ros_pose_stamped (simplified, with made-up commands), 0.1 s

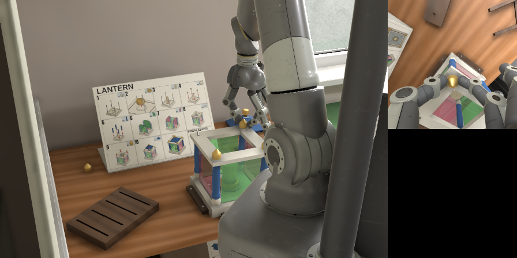R 353 -386 202, 0 0 -100, -100 9 0, 18, tips 0 -21 175, 30 95 176, 0 20 179, -30 95 176. Base. Camera -166 780 793, 46 -77 -44, -86 -51 -1
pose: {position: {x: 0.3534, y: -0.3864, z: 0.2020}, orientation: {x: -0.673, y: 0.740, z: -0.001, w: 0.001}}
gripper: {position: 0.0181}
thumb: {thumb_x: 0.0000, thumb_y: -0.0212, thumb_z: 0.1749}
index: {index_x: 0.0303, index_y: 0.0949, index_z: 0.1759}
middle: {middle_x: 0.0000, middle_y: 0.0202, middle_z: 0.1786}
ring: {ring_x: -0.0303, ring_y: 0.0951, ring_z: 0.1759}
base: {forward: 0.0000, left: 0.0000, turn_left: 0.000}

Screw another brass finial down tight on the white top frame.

pose: {position: {x: 0.3537, y: -0.3842, z: 0.2007}, orientation: {x: -0.673, y: 0.740, z: 0.000, w: 0.001}}
gripper: {position: 0.0222}
thumb: {thumb_x: 0.0000, thumb_y: -0.0248, thumb_z: 0.1749}
index: {index_x: 0.0303, index_y: 0.0953, index_z: 0.1756}
middle: {middle_x: 0.0000, middle_y: 0.0226, middle_z: 0.1775}
ring: {ring_x: -0.0303, ring_y: 0.0947, ring_z: 0.1761}
